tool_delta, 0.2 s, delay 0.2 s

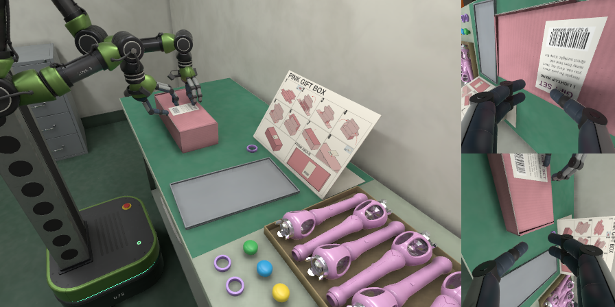R -212 426 872, 58 74 33, 68 -67 31, 31, tips 0 -25 146, 12 24 147, -12 24 147. L -151 499 1080, 28 82 -50, -40 57 72, 38, tips 0 27 145, 12 -28 147, -12 -28 147. Base. Camera 628, 0 58 81, 100 0 0

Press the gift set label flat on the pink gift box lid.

R500499499500500500501t500500500i500500500m500500500 L500501494500499499510t500510501i500500500m500500500
